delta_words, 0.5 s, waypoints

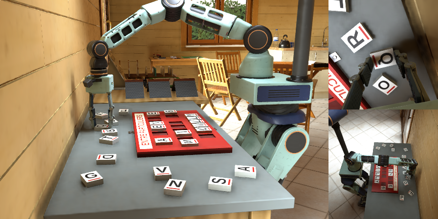R -244 338 1213, 1 100 0, -100 1 8, 53. Base. Camera 359, 0 23 97, 100 0 0

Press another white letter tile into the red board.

R right 8 up 29 near 3 close 9 B500500500
